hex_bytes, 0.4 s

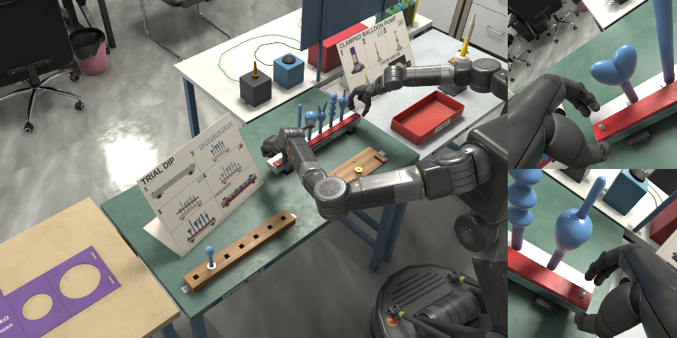R 380 1286 1580, -9 99 -8, -64 0 77, 43, tips 15 18 124, 24 75 126, 7 77 126, -10 40 66, -22 40 59. L 56 1287 1318, 9 99 8, 64 0 -77, 42, tips 14 -19 124, 24 -75 126, 6 -76 125, -10 -40 66, -22 -39 59. Base. Camera 1376, -2 71 70, 100 3 0

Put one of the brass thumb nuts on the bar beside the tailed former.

9404E87D884B8106138DD80080080080080080080080080080080080080080080092DAD17AA7DE80A8878ED800800800800800800800800800800800800800800800800800800
